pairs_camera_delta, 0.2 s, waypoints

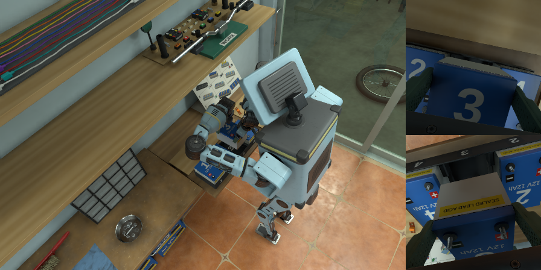R 215 -2 1549, -15 38 91, -63 67 -39, 99. L 122 -55 1607, -2 49 87, 64 -67 39, 99. Base. Camera 1474, -14 -60 -79

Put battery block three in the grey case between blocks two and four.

R: position x=+3 y=+5 z=+4 grip=-10 | L: position x=+3 y=+5 z=+3 rotation rx=+0.1 ry=+0.1 rz=+0.3 grip=-10
